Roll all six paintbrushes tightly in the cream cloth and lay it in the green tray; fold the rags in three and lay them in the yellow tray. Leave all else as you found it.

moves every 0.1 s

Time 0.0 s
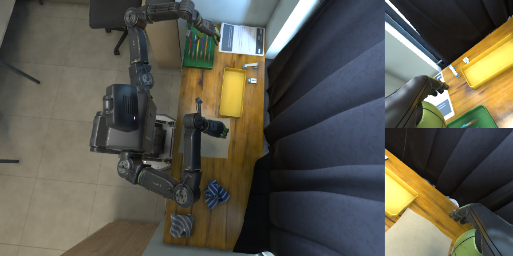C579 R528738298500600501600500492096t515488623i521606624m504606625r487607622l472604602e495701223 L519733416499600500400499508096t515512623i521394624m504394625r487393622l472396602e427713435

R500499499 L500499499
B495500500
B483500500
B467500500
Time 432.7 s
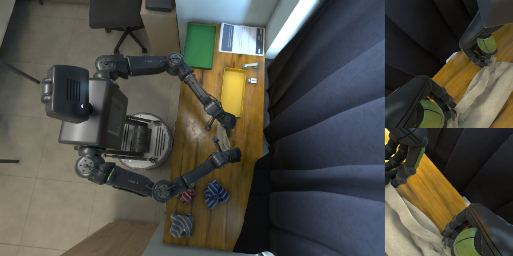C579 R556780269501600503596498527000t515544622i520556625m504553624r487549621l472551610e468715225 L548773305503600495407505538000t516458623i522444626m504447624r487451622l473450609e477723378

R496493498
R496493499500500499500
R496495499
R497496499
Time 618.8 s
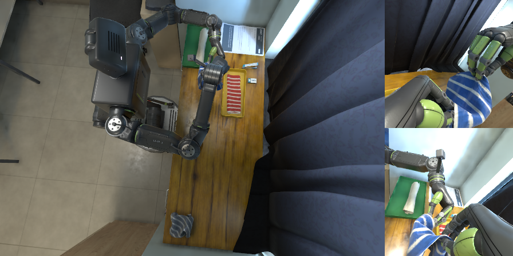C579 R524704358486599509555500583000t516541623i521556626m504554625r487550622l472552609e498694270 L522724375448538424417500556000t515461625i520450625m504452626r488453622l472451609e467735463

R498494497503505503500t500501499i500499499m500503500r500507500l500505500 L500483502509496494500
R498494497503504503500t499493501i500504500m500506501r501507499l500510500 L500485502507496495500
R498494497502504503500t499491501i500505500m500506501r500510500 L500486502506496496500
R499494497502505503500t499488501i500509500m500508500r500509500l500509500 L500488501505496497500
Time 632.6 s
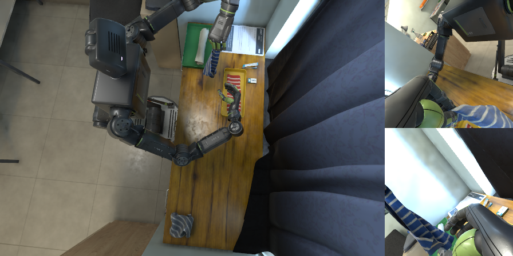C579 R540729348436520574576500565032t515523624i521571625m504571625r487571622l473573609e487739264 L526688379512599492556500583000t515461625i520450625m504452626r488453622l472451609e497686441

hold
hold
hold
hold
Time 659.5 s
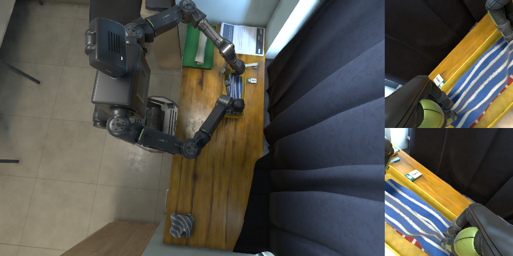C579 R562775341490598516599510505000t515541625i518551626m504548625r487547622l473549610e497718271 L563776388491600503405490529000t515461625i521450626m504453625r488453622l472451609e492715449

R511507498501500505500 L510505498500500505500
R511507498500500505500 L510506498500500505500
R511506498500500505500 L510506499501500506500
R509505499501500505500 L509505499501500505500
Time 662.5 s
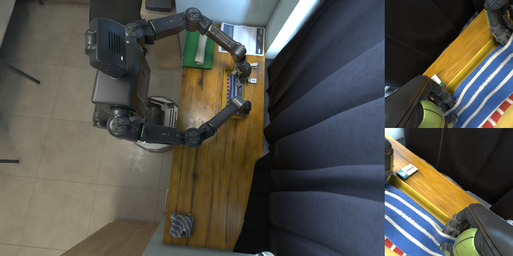C579 R571780340476595517597524505008t515535624i521558625m504558625r487559622l472561609e499719283 L572781388477597505407477529008t515465624i521441625m504442625r487441622l473439609e499716438

R500498499t500499500i500502500m500502500r500502500l500501500 L500497499t500502500i500499500m500498500r500498500l500499500
R501496499t500497500i500504500m500504500r500504500l500503500 L501496499t500504500i500497500m500497500r500497500l500497500
R503494499i500501500m500502500r500501500l500501500 L503494499t500502500i500498500m500499500l500499500
R504491499t500497500i500502500m500503500r500502500l500503500 L504491499t500503500i500497500m500498500r500497500l500497500
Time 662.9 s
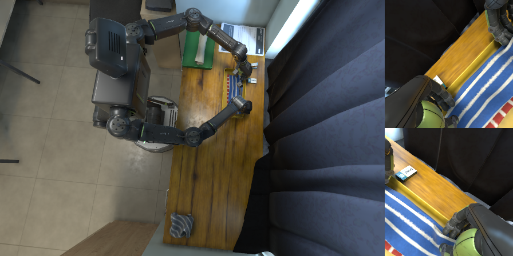C579 R572779340476595517597524505015t515532624i521562625m504562625r487562622l472564609e499719283 L573779388477597505407477529015t515468624i521439625m504438625r487438622l472436609e500715437

R505490499500500498500 L505489499500500498500
R505488498500500496500i500502500r500502500 L505488499500500496500m500498500
R503487498500500495500t500499500m500501500r500502500l500501500 L504487499499500495500t500501500i500498500m500498500r500499500l500499500
R500486497500500495500i500502500 L501486500499500495500t500501500l500499500
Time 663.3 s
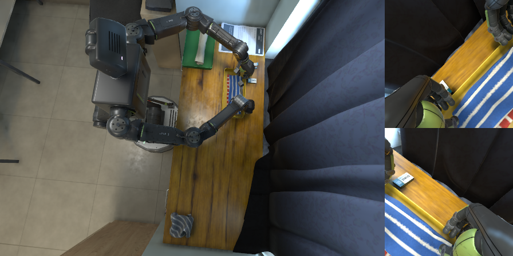C579 R575774340481597517598519505018t515530624i521563625m504564625r487564622l472566609e500717283 L576775388482598504406482530018t515470624i521436625m504436625r487436622l472434609e500714437

R498487497499500495500t500498500m500501500r500501500l500502500 L498486502500500495500t500502500m500498500r500499500l500498500
R496487496500500495500m500501500r500501500 L496486503500500495500i500499500r500499500
R495486496500500495500t501498500i500501500m500502500r500501500 L495486503500500495500t500502500i500499500r500498500
R495486495500500495500r500501500 L495486503500500495500l500499500
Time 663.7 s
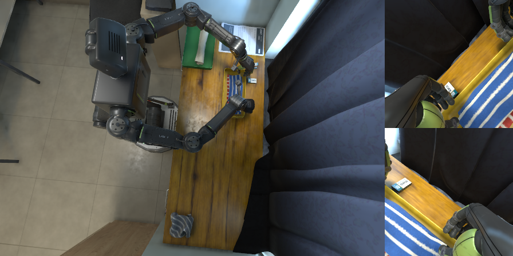C579 R574769339488598517599511505022t515528624i521565625m504565625r487566622l472568609e499714277 L575769389490599504405489530022t515472624i521435625m504435625r487434622l472432609e497712442

R495487496500500495500t500498500i500502500m500502500r500502500l501501500 L495486502500500495500t500501500i500499500m500499500l500499500
R495487497500500495500t500499500 L496486503499500495500i500499500r500499500l500499500
R494487496500500496500t500499500l500502500 L496486503499500495500t500501500i500498500m500498500l500499500
R495488496499500496500 L496488503500500496500i500499500l500499500e496493507
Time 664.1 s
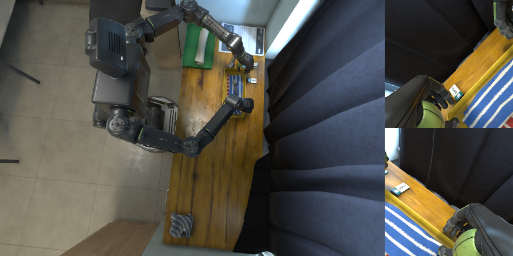C579 R572764337495598517600504505024t515527624i521567625m504567625r487567622l473569609e498712271 L574764391497600503405496530024t515473624i521433625m504433625r487433622l472431609e494711447

R496489497499500496500t500499500i500501500m500501500 L496490502500500497500i500499500r500499500l500499500
R497491498500500497500 L497491501500500497500
R497494497500500498500 L497493501
R498496498 L498495500500500499500
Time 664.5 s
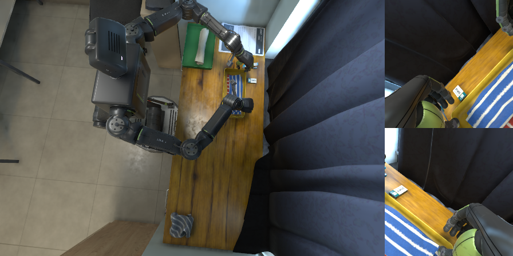C579 R572761337499599516600500505026t515527624i521567625m504568625r487567622l472570609e498711269 L573761392500600503404499530025t515473624i521433625m504432625r487432622l472430609e493708449

hold
L499499499
hold
Rr500501500
R497498496 L498498500499500500500
R494496490500501500500t500499500i500501500m500501500r500501500l500501500 L496497501498500500500t500501500i500499500r500499500l500499500
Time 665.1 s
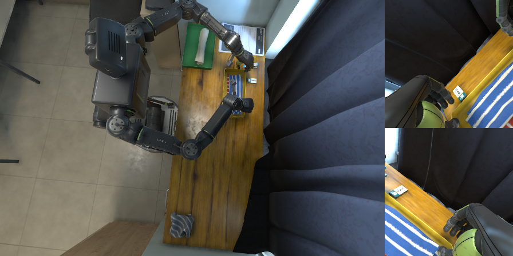C579 R571760336499599516600500505026t515527624i521567625m504568625r487568622l472570609e497710268 L573761392501600502405500530025t515473624i521433625m504432625r487432622l472430609e492708450

R491495482499502500500 L493495503497500501500
R489494475499502500500t500498500i500502500m500502500r500502500l500502500 L491494505496501502500t501502500i500499500m500499500l500499500
R486492467498503500500 L489493506494502502500l500499500
R483490461498504500500t500498500l500502500 L487492507492502503500t500502500i500499500m500498500r500499500l500498500
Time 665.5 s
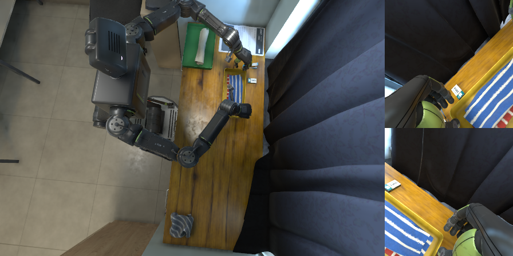C579 R567758326500599514600500501029t515525624i521569625m504569625r487570622l472571609e494709259 L570759393498600496405500531028t515475624i521432625m504432625r487431622l472429609e489708454

R481490457498504500500m500501500r500501500 L486491508491502503500l500499500
R480490456498504500500t500498500i500501500m500501500r500501500l500502500 L485491508491501503500i500499500r500498500l500499500
R480490456498504500500i500502500m500501500r500502500 L486491509491501503500i500499500l500499500
R481490457497504501500m500501500 L486491508491502503500t500501500i500499500m500499500
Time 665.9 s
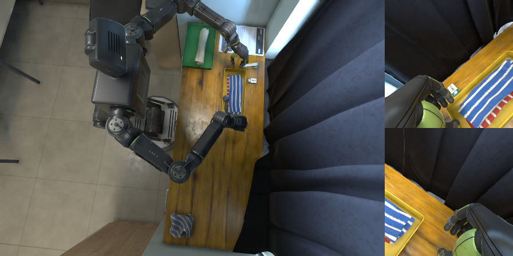C579 R559754307501599511600500495032t515523624i521570625m504571625r487571622l472573609e485706243 L564756397494598483406500533030t515476624i521431625m504430625r487429622l472428609e483709460

R481491457497504501500t500498500m500502500r500502500l500501500 L486492508492502503500i500499500l500499500
R481490458498504501500i500501500l500501500 L486492508492502503500t500502500i500498500m500498500r500499500l500499500
R480491457498504501500t500498500i500502500m500502500r500501500l500502500 L486492508491502504500i500499500l500499500
R480491457498504500500r500501500 L486492507491502504500i500499500l500498500
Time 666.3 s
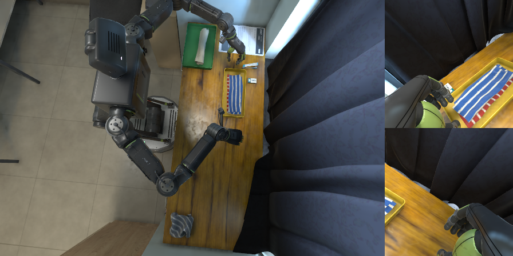C579 R551751289501600508599500489036t514521624i522572625m504573625r487573622l472575609e474704231 L558752400489595471407500536033t515477624i521429625m504429625r487428622l472427609e477709465

R479492458497504500500t501498500i499502500m500502500r500502500l500502500 L487493507491502503500l500499500
R478493459497504500500 L488493506491502503500
R477494459497504501500t500499500i500501500 L489494505491501504500
R476495459497504501500 L491496504492501504500
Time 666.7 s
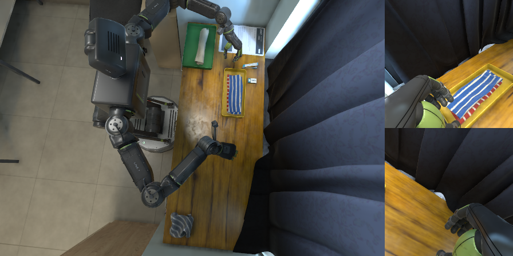C579 R542748271501600503598500483039t515520624i521574625m504574625r487575622l472576610e460703222 L553750402483589459407500538034t515478624i521429625m504428625r487428622l472426609e472710468

R474497460496504500500 L492496504492502504500
R473499461496504499500 L492496504492502504500
R472500462496504500500 L492496504492501504500
R472500463496503500500 L493496503491501504500
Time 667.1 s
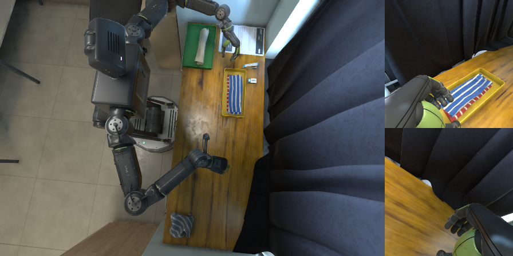C579 R531747254502600498597498477040t515520624i521574625m504574625r487575622l472576610e444702215 L549748403477583449408499540034t515478624i521429625m504428625r487428622l472426609e469711469

R471500463495504500500 L493497503491501504500
R471500462495504500500 L492497503492502504500
R471501462496504500500 L492497503492502504500
R471501463496504500500 L493497503492501504500
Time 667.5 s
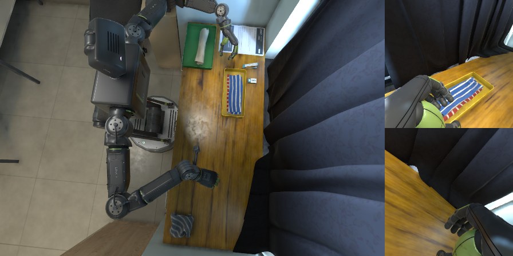C579 R519748237502600491596496472040t515520624i521574625m504574625r487575622l472576610e426702212 L546747404471574439409499542034t515478624i521429625m504428625r487428622l472426609e468713470

R471501463496503500500 L493497503491501504500
R471500463496503500500 L493497503491502504500
R471501463496504500500 L493497503492502504500
R471503464496504500500e466500505 L492497502492501504500
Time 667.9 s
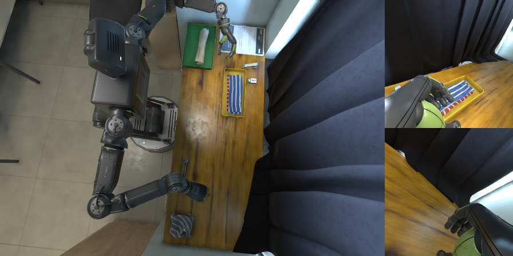C579 R507749220501599485594494467040t515520624i521574625m504574625r487575622l472576610e410700213 L543745405466564431410499544034t515478624i521429625m504428625r487428622l472426609e466714470

R471505463495504499500 L492498503492501504500e497500502
R471506464495504499500 L493498502492502504500
R470509465496503500500 L493497502491502504500
R471513466497502500500 L493498502491501504500
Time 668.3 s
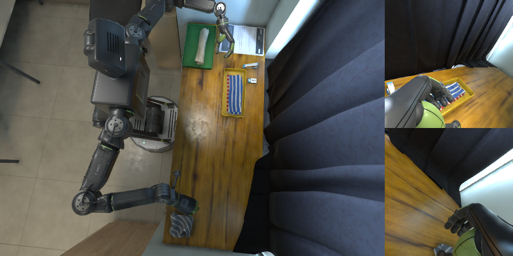C579 R494752205501598479592491462040t515520624i521574625m504574625r487575622l472576610e395700217 L540744406461553425411499546034t515478624i521429625m504428625r487428622l472426609e465715471

R471515467496502499500e473498511 L493498503492501504500
R471517468496502499500e475500511 L493498503492502504500
R473517472497502499500 L494498502492502504500
R477516476497501499500 L495498501493501504500
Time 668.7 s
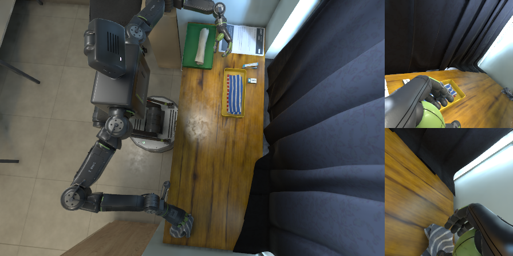C579 R482759191502596474591488460040t515520624i521574625m504574625r487575622l472576610e385699221 L537743406456541420412500548034t515478624i521429625m504428625r487428622l472426609e464717471

R483512482498501499500 L496498501495501503500
R487508487499501500500 L497499502496501502500
R493504493499501500500 Le498505499
R497502497
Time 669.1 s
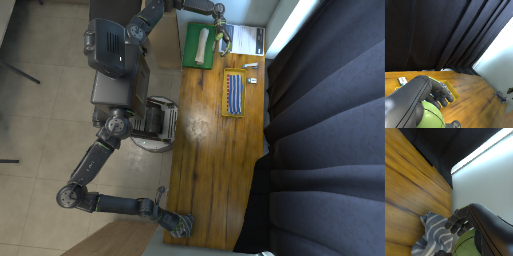C579 R476763184502596472590486460040t515520624i521574625m504574625r487575622l472576610e382698223 L536742407454534418413500548034t515478624i521429625m504428625r487428622l472426609e464719471

L500500500
hold
hold
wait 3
R502499501 L501500501
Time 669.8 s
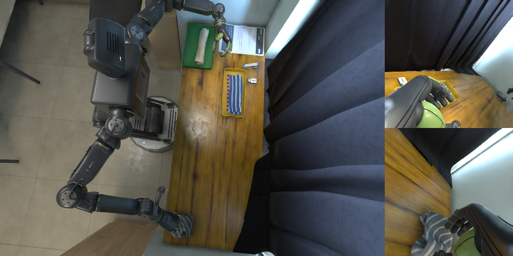C579 R476764184502596471590486459040t515520624i521574625m504574625r487575622l472576610e382698223 L536742407454534418413500549034t515478624i521429625m504428625r487428622l472426609e464719471

hold
R501499501
hold
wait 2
R499502499
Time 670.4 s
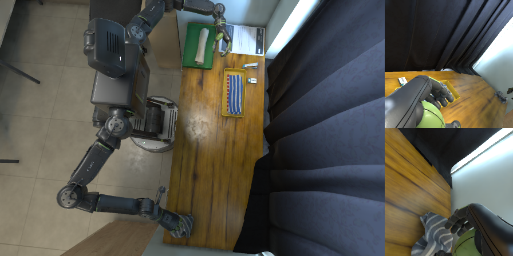C579 R476763184502596471590486459040t515520624i521574625m504574625r487575622l472576610e383698223 L536742407454534418413500549034t515478624i521429625m504428625r487428622l472426609e464719471

R499504498
R499504497
R499504497
R499504497e499503500
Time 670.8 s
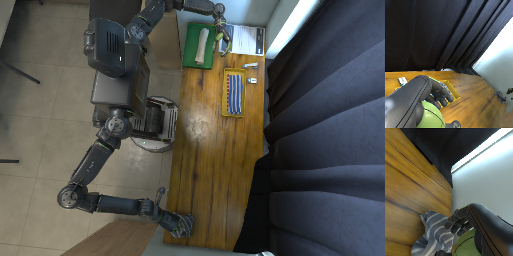C579 R476765183502596471590486459040t515520624i521574625m504574625r487575622l472576610e383698223 L536742407454534418413500549034t515478624i521429625m504428625r487428622l472426609e464719471

R499504498e500505500
R500504498
R499505498
R499504498
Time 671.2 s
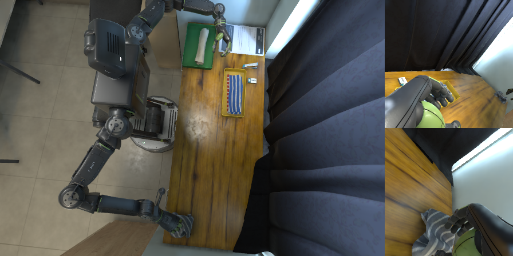C579 R476767182502596471590486459040t515520624i521574625m504574625r487575622l472576610e383699223 L536742407454534418413500549034t515478624i521429625m504428625r487428622l472426609e464719471

R499504497
R500504497
R500504498
R499504498
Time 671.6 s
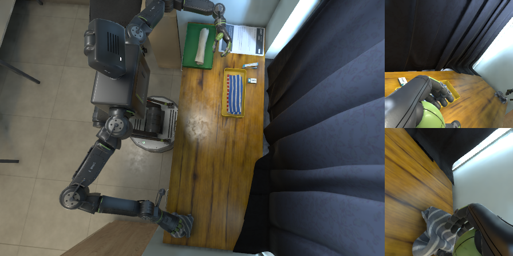C579 R475770181502596471590486459040t515520624i521574625m504574625r487575622l472576610e384700222 L536742407454534418413500549034t515478624i521429625m504428625r487428622l472426609e464719471

R499504498
R499505498
R499505498
R500504498
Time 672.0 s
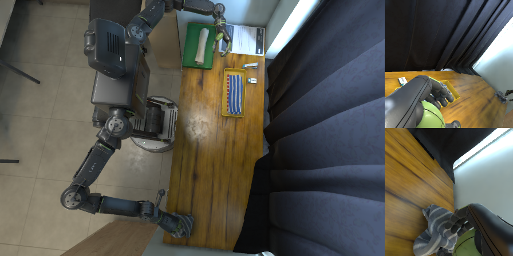C579 R475772180502596471590486460040t515520624i521574625m504574625r487575622l472576610e384700222 L536742407454534418413500549034t515478624i521429625m504428625r487428622l472426609e464719471

R500504498
R500504498
R500505498
R500505499
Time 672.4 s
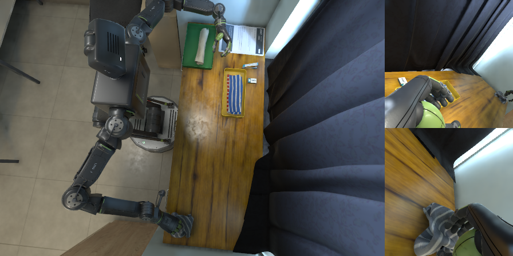C579 R475774179502596471590486459040t515520624i521574625m504574625r487575622l472576610e385701221 L536742407454534418413500549034t515478624i521429625m504428625r487428622l472426609e464719471

R500505499
R500504499
R500504499
R500505498499500501500
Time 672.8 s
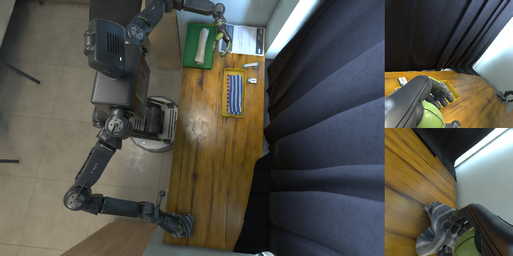C579 R475777178502596471590486460040t515520624i521574625m504574625r487575622l472576610e386701221 L536742407454534418413500549034t515478624i521429625m504428625r487428622l472426609e464719471

R501505498
R501505499500500500500
R501504500
R500504499
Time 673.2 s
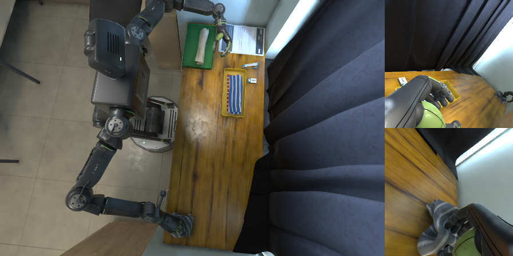C579 R475779178501596471590486460040t515520624i521574625m504574625r487575622l472576610e387702220 L536742407454534418413500549034t515478624i521429625m504428625r487428622l472426609e464719471

R500505499
R500505499
hold
hold
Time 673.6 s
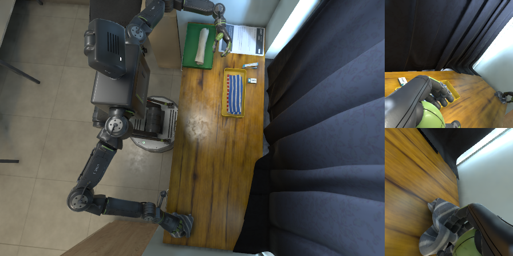C579 R475781177502596471590486460040t515520624i521574625m504574625r487575622l472576610e388703220 L536742407454534418413500549034t515478624i521429625m504428625r487428622l472426609e464719471

hold
Rt500501500r500495500l501495500
Rt501506500i500497500m500499500
Rt501511498i500495499m500497499
Rt501513497i500493499m500496499r500497500l500498500
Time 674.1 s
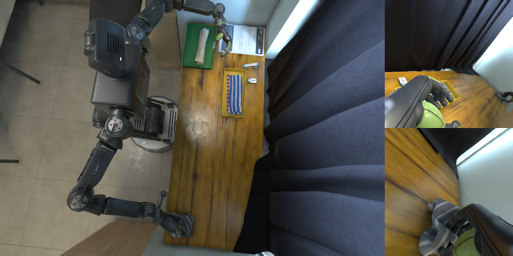C579 R475781177502596471590486460029t516527623i521571625m504573625r487570622l473572610e388703220 L536742407454534418413500549034t515478624i521429625m504428625r487428622l472426609e464719471

Rt501513497i499493499m500495499r500497500l500498500
Rt501513497i499492499m500495500r500497500l500497500
Rt501511498i500493499m500495500r500497500l500497500
Rt500509498i500493499m500495500r500496500l500496500
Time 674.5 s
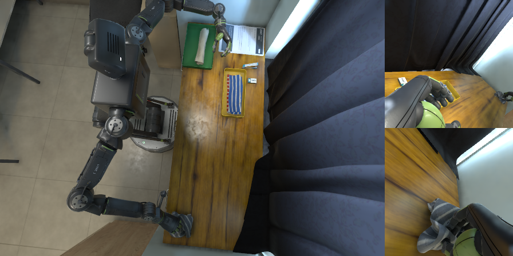C579 R475781177502596471590486460007t517542620i521561623m504566624r487566622l473568610e388703220 L536742407454534418413500549034t515478624i521429625m504428625r487428622l472426609e464719471

Rt500507498i500494499m500495499r500496500l500495500
Rt500506498i500495499m500495499r500495500l500495500
Ri500495499m500495499r500496500l500496500
Rt500505499i500495499r500496500l500497500
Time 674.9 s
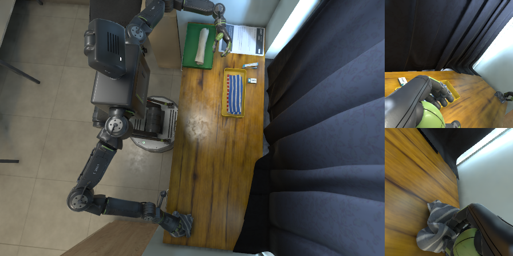C579 R475781177502596471590486460000t517545620i521559624m504561623r487561622l473563610e388703220 L536742407454534418413500549034t515478624i521429625m504428625r487428622l472426609e464719471

Rt500506498i500494498m501497500l500497500
Rt500507498i500493498r500498500
Rm500497500r500498500l500498500
Rt500507497i499492498r500498500l500498500
Rt500508497m500497499r500498500
Ri499491497m500497499r500498500l500498500
Rt500509496m500496499
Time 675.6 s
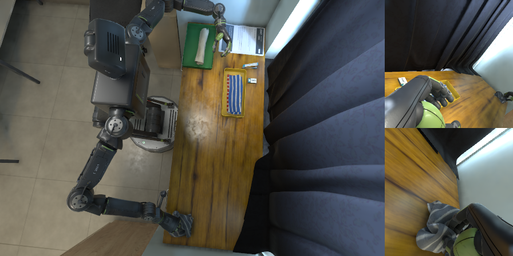C579 R475781177502596471590486460000t517545621i520559624m504558624r487557622l472558610e388703220 L536742407454534418413500549034t515478624i521429625m504428625r487428622l472426609e464719471

Ri500490497
Rr500499500
Rt501510496l500499500
Rr500499500
Rm501496499
Ri499490497r500499500l500499500
Rt500511496
hold
R501498501t501512495i500489496m500496498r500499500l500499500
R501494501t501512495m500495498
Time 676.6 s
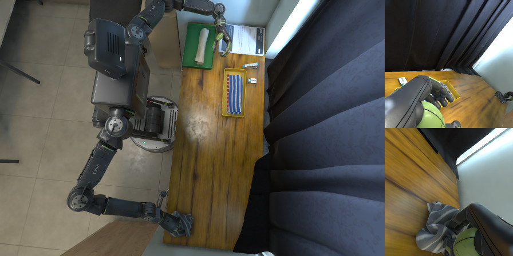C579 R475781177502596471590486460000t517545621i521558625m505557625r487554622l472556610e388703220 L536742407454534418413500549034t515478624i521429625m504428625r487428622l472426609e464719471

R502490502r500499500
R502484503e496496502
R503479504501500500500i499488496e495495502 Le500498500
R504473504l500499500e496492503
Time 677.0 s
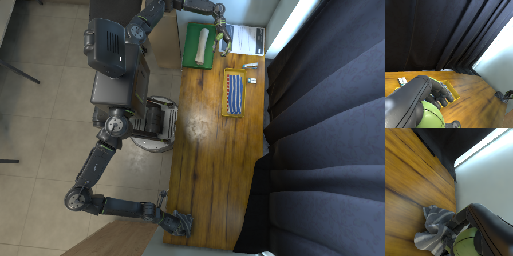C579 R476776178502596471590486460000t517545621i521558625m504557625r487553622l472555610e387701221 L536742407454534418413500549034t515478624i521429625m504428625r487428622l472426609e464719471

R504469505501499501500r500499500e495491503
R505463508t500513495
R507460510501500501500
R510461514501500501500
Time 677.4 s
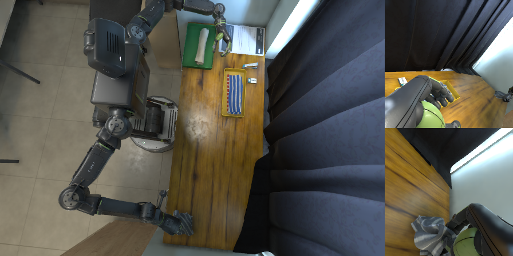C579 R479760181501596472591488460000t517545622i521558626m504557625r487552622l472554610e385697222 L536742407454534418413500549034t515478624i521429625m504428625r487428622l472426609e464719471

R511462517502500501500m500495498
R512465521502499501500i499487495e504502498
R513468524503498501500t500513494r500499500
R515470527503498501500
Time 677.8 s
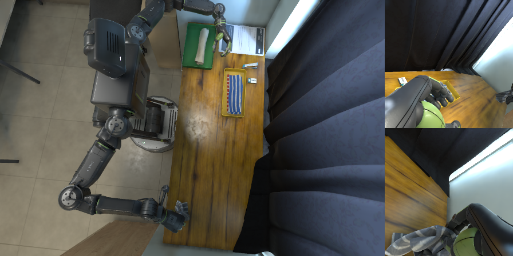C579 R484745190500597476591490461000t517545622i521558626m504557625r487552622l472554610e386697221 L536742407454534418413500549034t515478624i521429625m504428625r487428622l472426609e464719471

R516472530503498501500
R516474531503498501500
R516476532503497501500
R516477532503498501500
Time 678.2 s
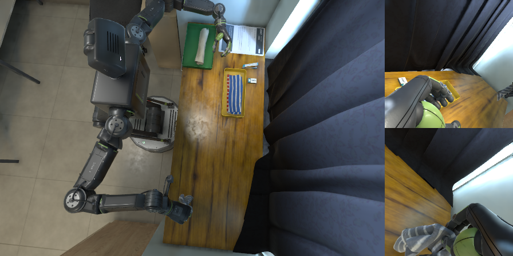C579 R490734203499598480593493464000t517545622i521558626m504557625r487551622l472554610e392697218 L536742407454534418413500549034t515478624i521429625m504428625r487428622l472426609e464719471

R516477531503498500500
R516478532503498500500
R515479534503498501500
R515482536503497501500
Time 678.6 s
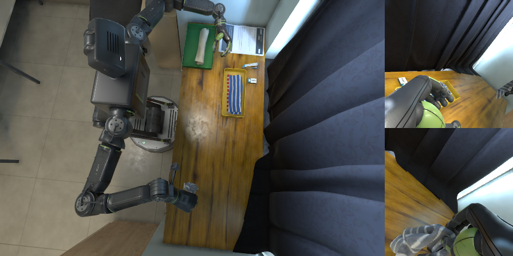C579 R497725218499599484594495466000t517545622i521558626m504557625r487551622l472554610e403697215 L536742407454534418413500549034t515478624i521429625m504428625r487428622l472426609e464719471

R514484536502496500500
R514487537502496500500
R513489539503495500500
R512492540503494500500
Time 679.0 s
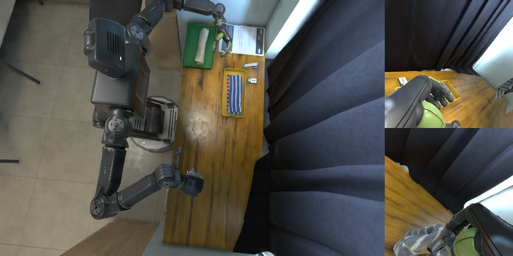C579 R503719234500599488596497472000t517545622i521558626m504557625r487551622l472554610e417699212 L536742407454534418413500549034t515478624i521429625m504428625r487428622l472426609e464719471

R511494540502494500500
R511495540502494501500
R511496540503494500500
R511497541503494500500e536498505 Le500501500
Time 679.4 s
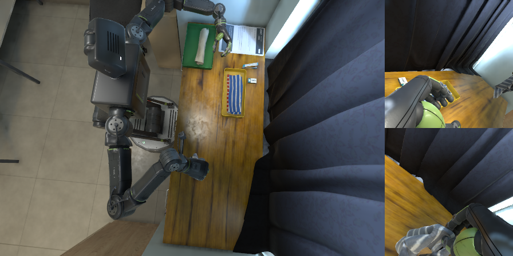C579 R508717252500600491598498481000t517545622i521558626m504557625r487551622l472554610e433700213 L536742407454534418413500549034t515478624i521429625m504428625r487428622l472426609e464719471

R510497540502495500500
R510496540502495500500
R510496540503494500500
R511496540503494500500
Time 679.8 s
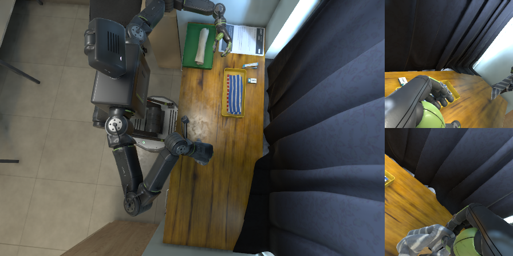C579 R513717267500600494599499487000t517545622i521558626m504557625r487551622l472554610e449699217 L536742407454534418413500549034t515478624i521429625m504428625r487428622l472426609e464719471

R510496540503494500500 L499499500
R509497541502494500500
R509497540502495500500
R508497541503495500500
